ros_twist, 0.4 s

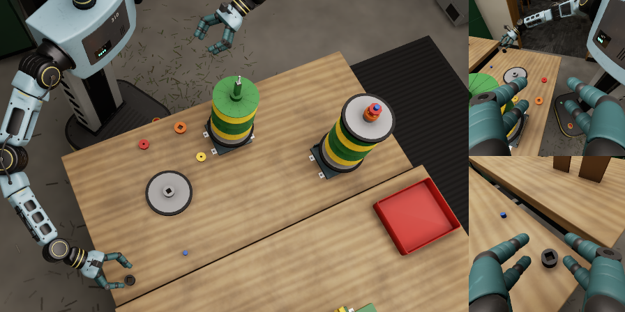R 577 -550 76, 83 26 -50, 30 -95 0, 46, tips 19 -31 131, 19 31 131, -19 31 131, -19 -32 131. L 393 153 380, -23 -83 -50, -96 27 0, 52, tips 19 34 131, 19 -34 131, -19 -34 131, -19 34 131. Base. Camera 868 -558 1589, -14 34 -93, 82 57 8

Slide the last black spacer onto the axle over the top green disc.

right_twist: {linear: {x: 0.000, y: -0.001, z: -0.002}, angular: {x: 0.00, y: 0.00, z: 0.00}}
right_gripper: {position: 0.047}
right_thumb: {thumb_x: 0.000, thumb_y: 0.000, thumb_z: 0.000}
right_index: {index_x: 0.000, index_y: 0.000, index_z: 0.000}
right_middle: {middle_x: 0.000, middle_y: 0.000, middle_z: 0.000}
right_ring: {ring_x: 0.000, ring_y: 0.000, ring_z: 0.000}
left_twist: {linear: {x: 0.000, y: 0.000, z: 0.000}, angular: {x: 0.00, y: 0.00, z: 0.00}}
left_gripper: {position: 0.052}
left_thumb: {thumb_x: 0.000, thumb_y: 0.000, thumb_z: 0.000}
left_index: {index_x: 0.000, index_y: 0.000, index_z: 0.000}
left_middle: {middle_x: 0.000, middle_y: 0.000, middle_z: 0.000}
left_ring: {ring_x: 0.000, ring_y: 0.000, ring_z: 0.000}
cmd_vel: {linear: {x: 0.000, y: 0.000}, angular: {z: 0.000}}
